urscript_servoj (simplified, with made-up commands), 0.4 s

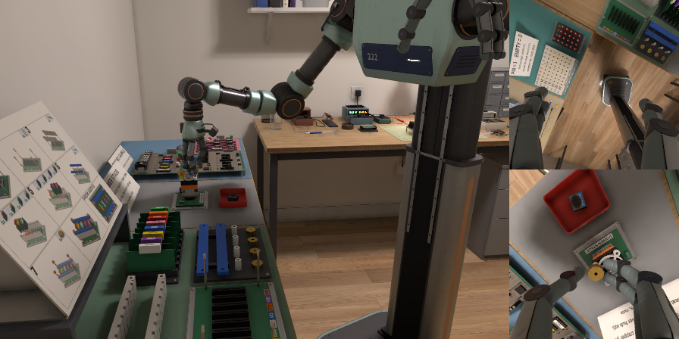R joints 22 23 83 22 -105 -39, 521 -386 110, 0 0 -100, 80 60 0, 26, tips 0 -22 145, 12 21 146, -12 21 147. L joints -2 146 113 -36 69 -77, 411 362 495, 0 0 -100, 0 -100 0, 126, tips 0 75 145, 12 -74 147, -12 -74 147. Torso joints 806. Base. Camera 948 782 526, -45 -83 -33, -88 48 0
right: servoj([0.3800, 0.3949, 1.4477, 0.3842, -1.8329, -0.6874])
right: rq_move(202)
right: set_thumb([0.000, -0.022, 0.145])
right: set_index([0.012, 0.021, 0.146])
right: set_middle([-0.012, 0.021, 0.147])
left: servoj([-0.0307, 2.5560, 1.9705, -0.6308, 1.2099, -1.3390])
left: rq_move(0)
left: set_thumb([0.000, 0.075, 0.145])
left: set_index([0.012, -0.074, 0.147])
left: set_middle([-0.012, -0.074, 0.147])
set_torso([0.806])
set_base([0.000, 0.000, 0.0000])

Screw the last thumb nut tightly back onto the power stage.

right: servoj([0.3882, 0.3933, 1.4363, 0.3824, -1.8322, -1.6248])
set_base([0.000, 0.000, 0.0001])
